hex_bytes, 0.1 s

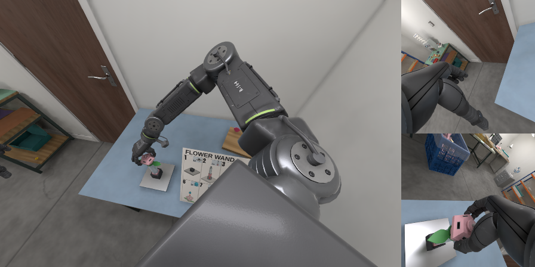R -236 533 279, 0 100 1, -85 1 -52, 49, tips 11 7 105, 21 70 105, 5 68 105, -8 34 52, -17 33 47. L -505 316 159, 0 100 0, 70 0 -71, 81, tips 13 10 103, 18 -89 104, 3 -90 105, -11 -90 102, -24 -88 86. Base. Head -44 51. Camera 741, 0 78 62, 100 0 0

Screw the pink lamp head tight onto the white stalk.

7FD7F98037FE8058A092F8008008008008008008008008008008008007F88007F0800800800800800800000800800800800800800800800800800800800800800800800800800800800
